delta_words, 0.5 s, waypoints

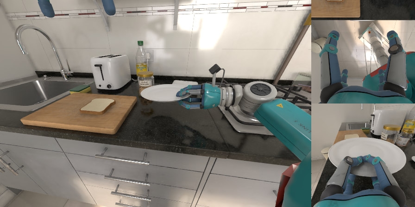R 88 165 355, -92 15 37, 37 70 61, 6, tips 0 -5 122, 6 0 123, 0 14 122, -12 0 122. L -126 -49 159, 0 100 0, 80 0 60, 126, tips 0 73 123, 73 0 123, 0 -73 123, -73 0 123. Camera 255, 0 48 88, 100 0 0

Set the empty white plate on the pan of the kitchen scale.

R right 66 up 9 away 89 cw 14 close 6t500527476i463499458m501465471r535498469 L right 0
